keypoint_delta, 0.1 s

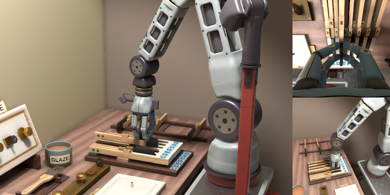R -8 605 1594, -1 100 0, 36 0 93, 4, tips 19 -9 146, 18 11 146, -18 10 146, -18 -10 146. Camera 708, 0 28 96, 100 -1 0

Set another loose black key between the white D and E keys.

R500504499502500504499500496t500518491i500474486m500474486r500525487
